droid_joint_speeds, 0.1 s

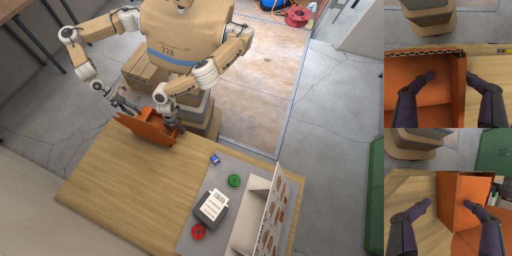R joints 87 57 -99 109 -45 15 60, 384 -189 935, 7 64 -76, 7 76 65, 66, tips 0 -43 146, 0 40 146. L joints 101 -14 -122 70 -65 20 78, 401 47 882, 1 9 -100, 10 99 9, 53, tips 0 36 146, 0 -34 146. Torso joints 518. Base. Camera 795 301 1833, -41 -16 -90, -29 96 -4

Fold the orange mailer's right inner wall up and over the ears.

[0.35, -0.76, 0.00, 0.12, -0.73, -0.51, 0.88, 0.43, 0.000, 0.000, 0.000, 0.000, 0.000, 0.000, 0.00, -0.01, 0.00, -0.01, 0.00, 0.00, 0.00, 0.51, 0.000, 0.000, 0.000, 0.000, 0.000, 0.000, 0.000, 0.000, 0.000, 0.00]
